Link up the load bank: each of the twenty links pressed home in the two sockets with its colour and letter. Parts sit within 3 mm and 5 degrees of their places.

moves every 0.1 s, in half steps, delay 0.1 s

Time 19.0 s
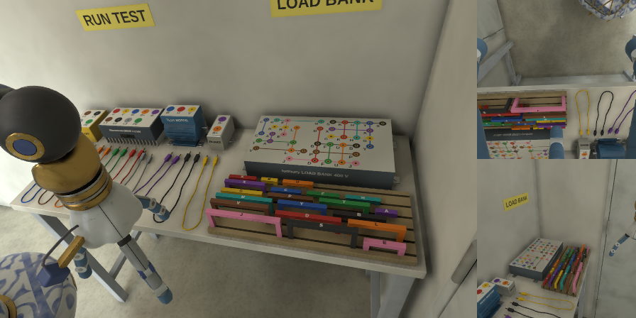C542 R444601312501600500435500576142t500418647i571541647m429541647e368508304

hold
R488484504500506500500
R469462511500514500500
R446434520500526500500
R427412528500538500500
R418404530499544502500
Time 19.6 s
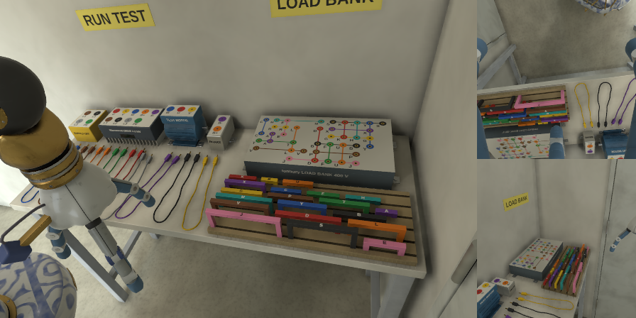C542 R434588316501600500450500586142t500418647i571541647m429541647e356506296

R418402530499546502500
R432416527499542502500
R445436522501534503500
R468462513501522503500
R487484506
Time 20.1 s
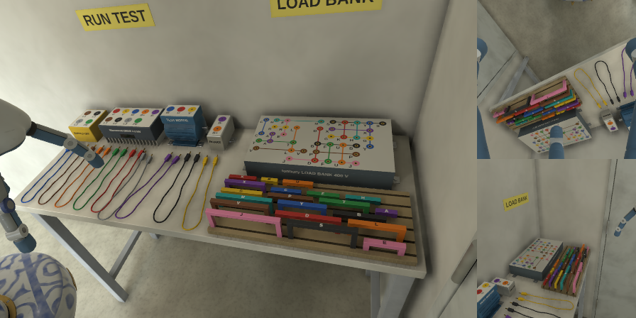C542 R418569322501600500480500598142t500418647i571541647m429541647e344508287

hold
hold
hold
B501498502
B504493506
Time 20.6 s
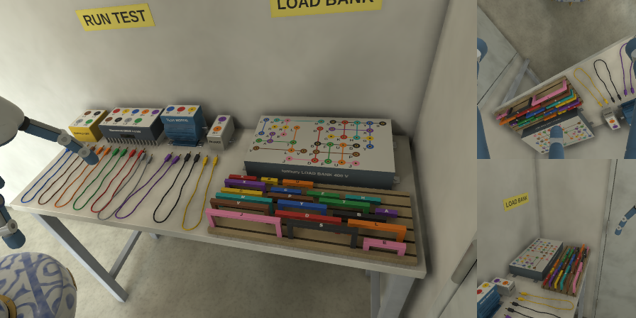C542 R418569323500600500481500598142t500418647i571541647m429541647e344508287

B509485512
B514477518
B519470524
B523464530
B527459534
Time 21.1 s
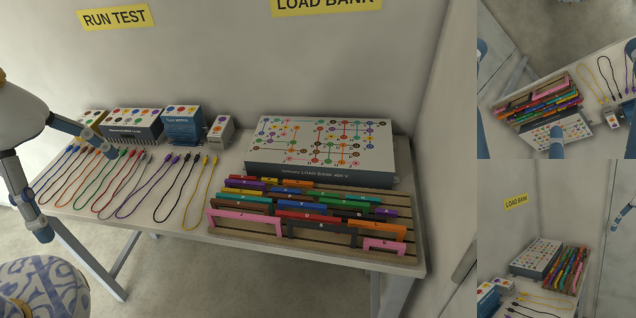C542 R430569324500600500474500597142t500418647i571541647m429541647e359508283

B530453539
B533449542
B536445545
B538443547
B539441549
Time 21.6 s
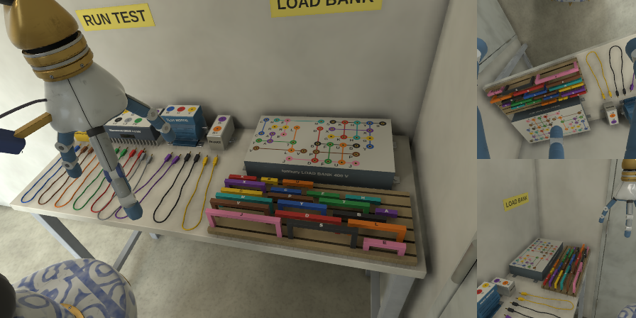C542 R455569329500600500459500591142t500418647i571541647m429541647e392508278

B539441550
B539440550
B538442548
B537443547
B535446545
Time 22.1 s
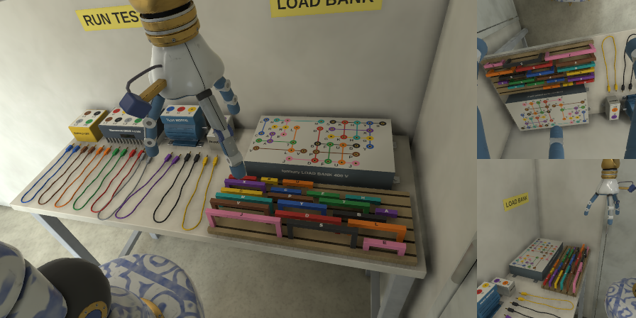C542 R483569340500600500443500582142t500418647i571541647m429541647e429508278

B532450541
B529455538
B526461533
B522466528
B517473522
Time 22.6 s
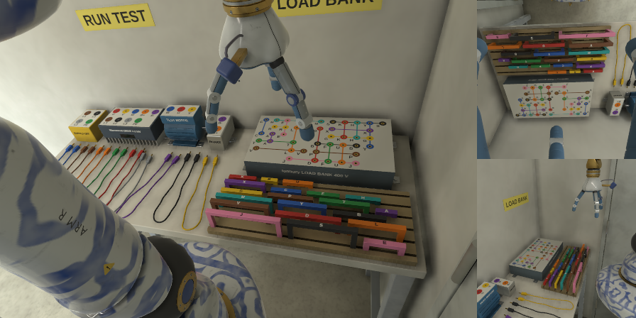C542 R501569352500600500433500574142t500418647i571541647m429541647e457508283

B512480516
B507487510
hold
hold
hold
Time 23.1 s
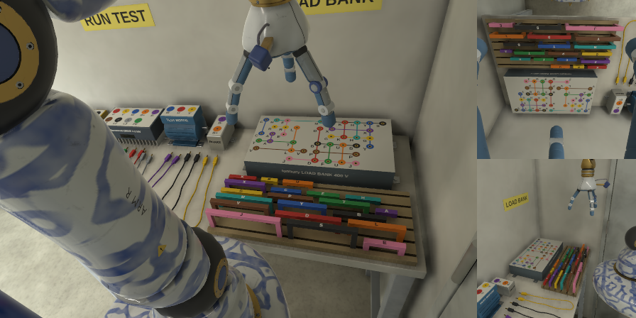C542 R506569355500600500430500572142t500418647i571541647m429541647e464508285

hold
hold
hold
hold
E492502
E470508
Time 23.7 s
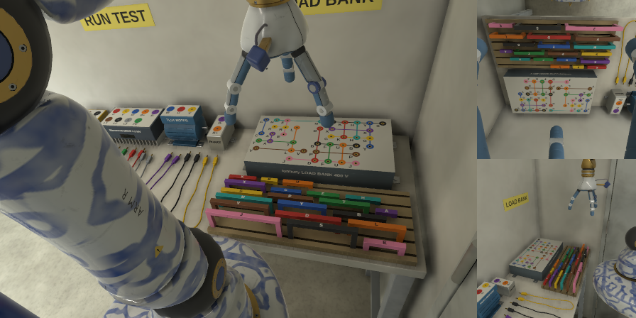C542 R506569355500600500430500572142t500418647i571541647m429541647e463508284

E443515
E427519
E434518
hold
hold
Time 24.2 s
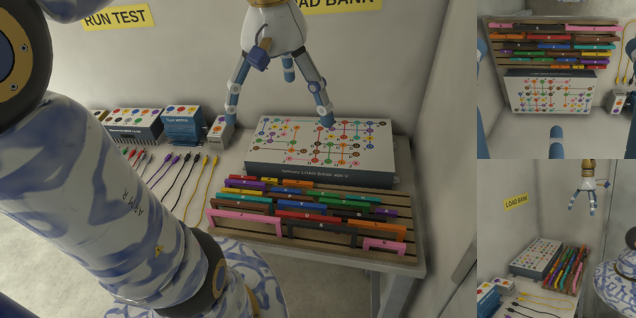C542 R506569355500600500430500572142t500418647i571541647m429541647e463508284

hold
hold
hold
hold
hold
R500510506500502500500t500504500i496498500m504498500
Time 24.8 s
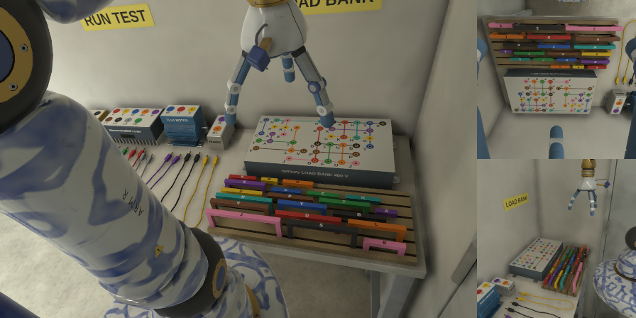C542 R506569355500600500430500572142t500418647i571541647m429541647e463508284

R499522511500506500500t500510500i491495500m508495500
R501532516500510500500t500512500i490494500m510494500
R501538518499514499500t500510500i491495500m509495500
R499546523497518500500t500507500i491495500m509495500
R500554527497522500500t500505500i491495500m509495500
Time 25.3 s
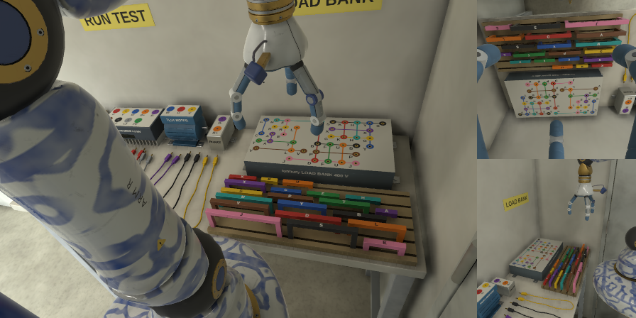C542 R505578359500600499438501579118t500433647i558533647m442533647e465507289

R500562530499524499500t500505500i491495500m509495500
R500568530500526500500t500506500i491495500m509495500
R500572533500526500500t500507500i491494500m509495500
R500574535499526499500t500508500i491494500m509495500
R500574535499526499500t500508500i490494500m510494500
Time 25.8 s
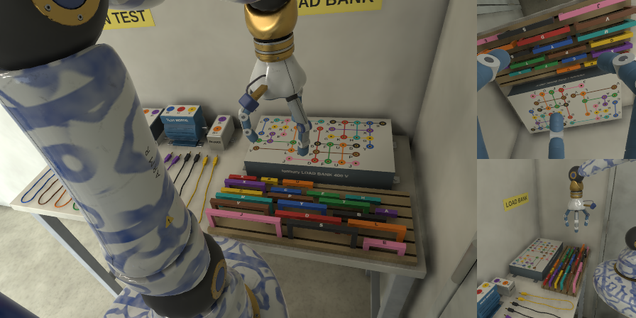C542 R506596367500600496459503591091t500442647i544525647m455526647e468506302

R501574534500526500500t500508500i490494500m510494500
R500576533500526500500t500508500i489494500m510494500
R498576534499526499500t500508500i489494500m511494500
R500574535497526500500t500510500i489494500m511494500
R500574535500526500500t500512500i488494500m511493500
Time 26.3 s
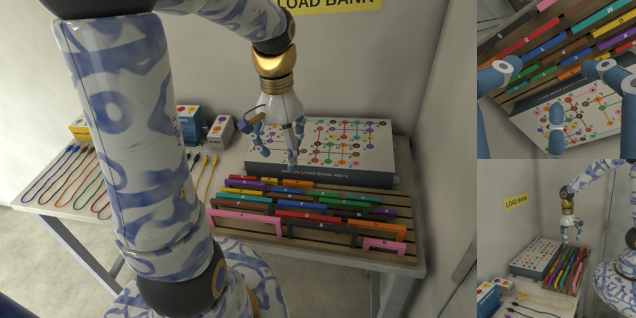C542 R506617376499600494482506598059t500455647i529517647m471517647e473509320

R500574533500526500500t500512499i489493499m511493499
R499574531499526499500t500513499i494497499m507496499
R499572531499528499500t500513500i495497500m505497500
R499568531500528500500t500512500i497498500m504498500
R500560527500526500500t500503500i498499500m502499500
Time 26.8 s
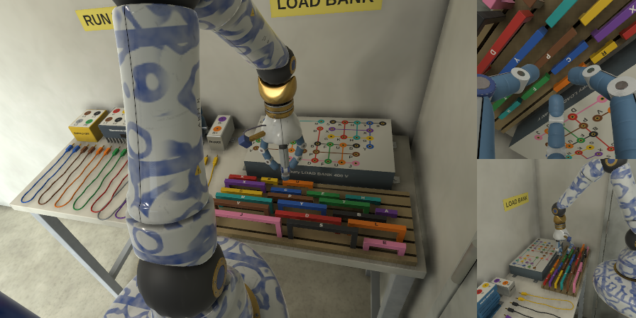C542 R506636385498600492507508599029t500475647i518511647m481511647e478517339

R500552521497524500500t500510496i485491493m516491493
R499542517497522500500t500502500i499499500m501499500
R499534511500518500500t500505499i495497498m505497498
R500526508501514499500t500513494i486492491m514492491
R500522506500512500500t500499501i503502501m497502501
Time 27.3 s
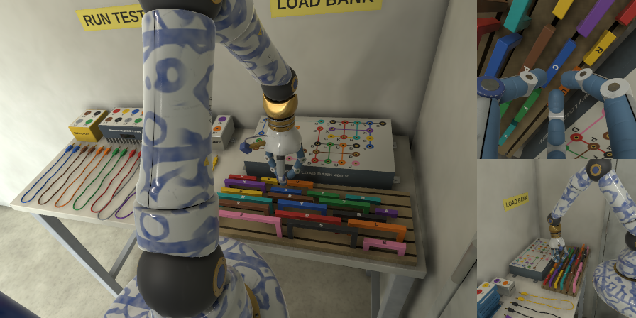C542 R506647389497600491525510596008t500484644i509505643m491505643e479523349

Rt500497503i508505504m492505504
Ri510507505m490507505
hold
R500500500
R500504500
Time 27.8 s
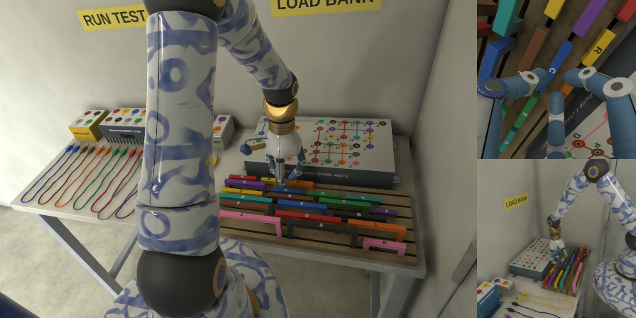C542 R506649389497600491528510595022t500481647i516509646m484509646e480524350

R503520497500500497500
R505538493
R503538494
R503530497t500504499i498499500m502499500
R501516501t500506499i496498500m504498500
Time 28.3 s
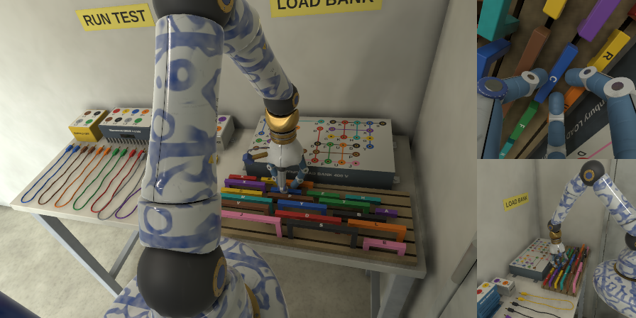C542 R507656388498600491528509595021t500482647i516509646m484509646e481528354

R500510503t500506500
Rt500499500i496497500m504497500
Rt500499499i496497500m499500500
Ri496497500
Ri495497500
